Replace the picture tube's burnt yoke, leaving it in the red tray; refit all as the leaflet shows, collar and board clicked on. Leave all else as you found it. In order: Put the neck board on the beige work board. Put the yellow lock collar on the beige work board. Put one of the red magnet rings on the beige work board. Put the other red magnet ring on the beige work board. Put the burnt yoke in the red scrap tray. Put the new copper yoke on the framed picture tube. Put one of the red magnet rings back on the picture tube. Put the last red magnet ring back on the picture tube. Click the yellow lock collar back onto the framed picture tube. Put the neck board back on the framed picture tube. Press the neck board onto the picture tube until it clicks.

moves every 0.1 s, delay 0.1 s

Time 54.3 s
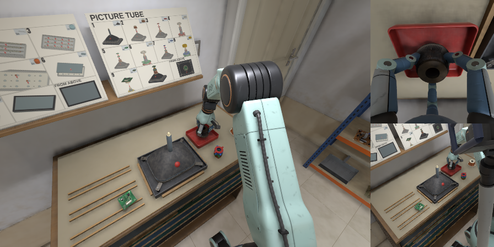C542 R525647406496600507400496496046t500469646i528516646m474515645e532539328

R499513501497500498500
R500506500
hold
hold
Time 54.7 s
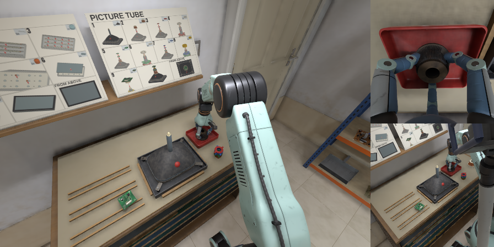C542 R524653407500600500400500496046t500469646i528516646m474515645e530546333

hold
R500500500t500508498i490494497m510494497
Rt500501500i499500500m501500500
Rt500498500i502501500m498501500
Rt500496500i503502500m497502500
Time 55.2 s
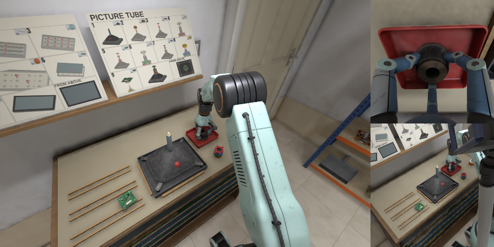C542 R524654407500600500400500496048t500468646i528516646m473516646e530546333

Rt500489500i509505500m491505500
Rt500489500i510505500m489506500
Ri507504500m492505501
Rm496502501
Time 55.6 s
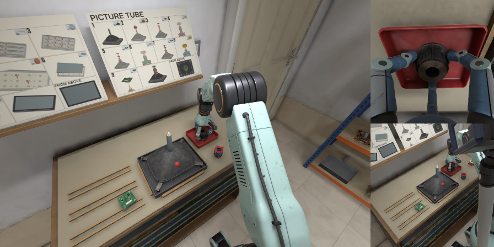C542 R524653407500600500400500496066t500458646i536521646m466520646e530545333

hold
Rm498501500
hold
Rm498501500
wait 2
R500491500m497501500
R500479500
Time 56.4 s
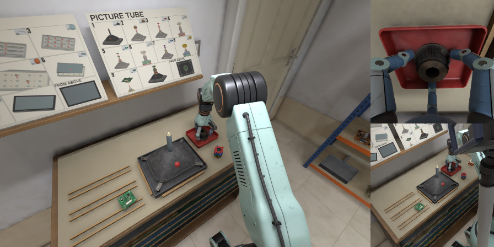C542 R524653406500600500400500496073t500455646i539522646m462522646e530545332

R501469500m499500500
R503463500m501500500
R511466501501500500500
R522473502502500501500
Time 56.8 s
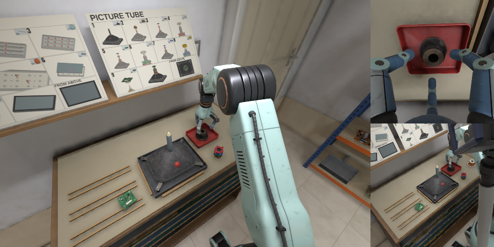C542 R526639407500600501400500496074t500455646i539522646m460523646e531540328

R535485503503500503500
R546496504504500503500
R551502505505500503500
R552503505506500503500
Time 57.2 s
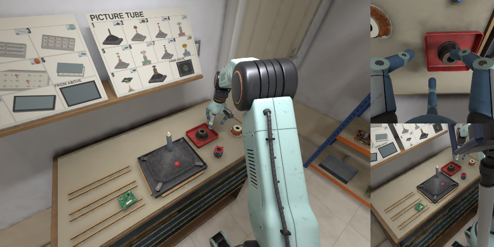C542 R542634408496600506400497496074t500455646i539522646m461523646e538535325

R552503504505500503500
R553503504505500503500
R551503505506500503500
R546502504505500503500
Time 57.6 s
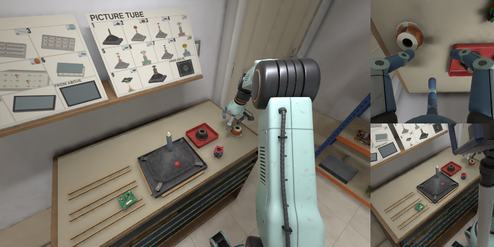C542 R565635410491599514400492496074t500455646i539522646m461523646e549535326

R536502503504500502500
R524502502503500501500
R512501501
hold
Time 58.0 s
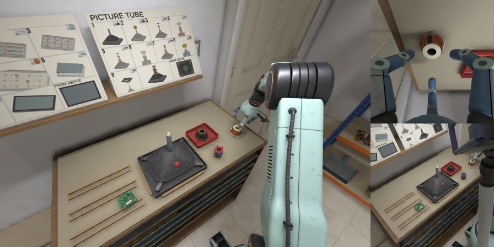C542 R579636411488597519401489495074t500455646i539522646m461523646e557537326

hold
hold
R499510500t500497500i503502500m498501500
R498521500
R497528502m498501500
